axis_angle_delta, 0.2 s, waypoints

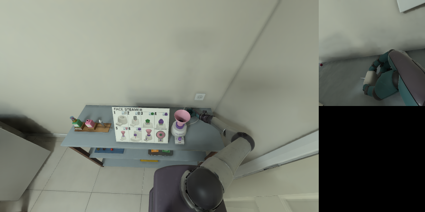R 652 -94 34, 1 91 -42, 100 -1 0, 20, tips 15 23 124, 18 71 125, 6 44 72, -10 40 64, -21 39 58. Base. Head 0 49. Camera 21 152 874, 66 0 -75, 0 -100 0

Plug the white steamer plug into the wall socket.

position: 0.0 0.0 0.0; gripper: 0.4; thumb: 0.4 4.0 -1.7; index: 0.3 -3.9 -1.8; middle: 0.0 0.0 -0.3; ring: 0.0 0.0 -0.3; little: 0.1 0.0 -0.2
base: 0.0 0.0 0.0
head: -0.1 0.0
